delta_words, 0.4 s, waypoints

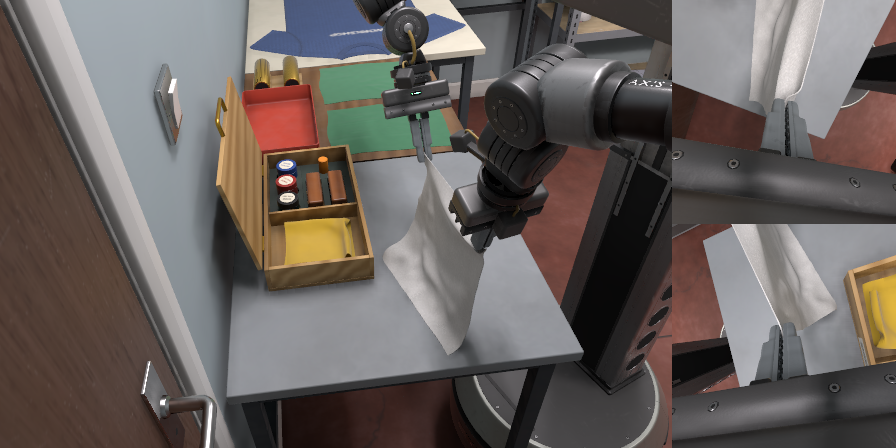R 120 541 792, 14 87 -47, -99 12 -6, 2. L 175 539 568, -5 95 30, 96 -4 28, 2. Camera 1553, -4 66 75, 100 6 0

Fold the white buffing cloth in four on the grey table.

R right 59 down 60 away 14 tipaway 1 tipleft 5 close 2 L right 59 down 61 away 13 cw 1 close 2
